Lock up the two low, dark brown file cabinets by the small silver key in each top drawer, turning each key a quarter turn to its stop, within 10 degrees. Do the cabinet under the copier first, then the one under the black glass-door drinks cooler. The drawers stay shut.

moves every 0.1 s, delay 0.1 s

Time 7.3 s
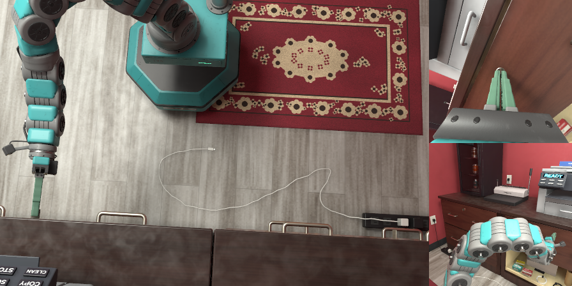C580 R386774247495501400475597502002e398731361

R502500499498501475500
R502500499499501483500
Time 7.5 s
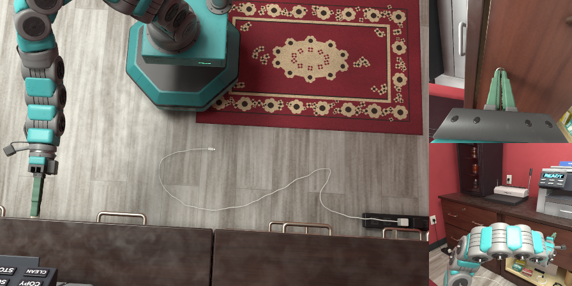C580 R386774247495500400495600501002e396734364

R502500499499500491500
hold
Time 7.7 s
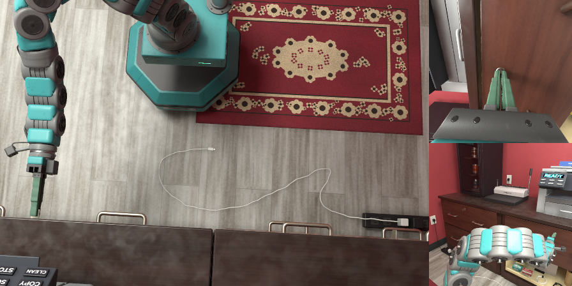C580 R386774247495500400501600500002e395735364

hold
R502500499500500498524
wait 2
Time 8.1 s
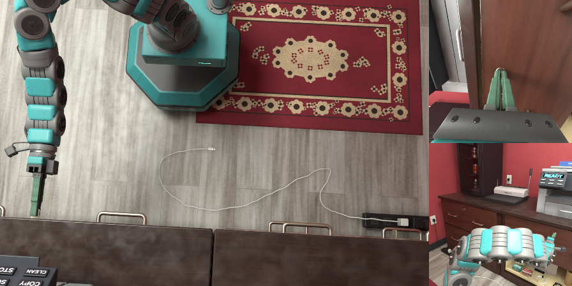C580 R386774247495500400501600500002e395735364

hold
hold
